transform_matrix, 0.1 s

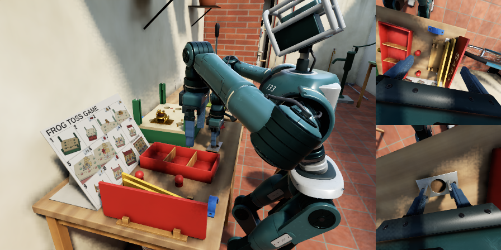R 324 -105 46, 0 0 -100, 8 100 0, 56. L 319 314 280, 0 1 -100, 0 100 1, 110. Base. Camera 179 888 563, 25 -88 -40, -96 -28 1
right matrix: -0.997 0.077 -0.001 0.324 0.077 0.997 0.002 -0.105 0.001 0.002 -1.000 0.046; gripper: 0.056
left matrix: -1.000 -0.001 0.004 0.319 -0.001 1.000 0.005 0.314 -0.004 0.005 -1.000 0.280; gripper: 0.110
base: 0.000 0.000 0.000

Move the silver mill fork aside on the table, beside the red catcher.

right matrix: -0.954 0.300 0.000 0.328 0.300 0.954 0.002 -0.097 0.001 0.002 -1.000 0.055; gripper: 0.046
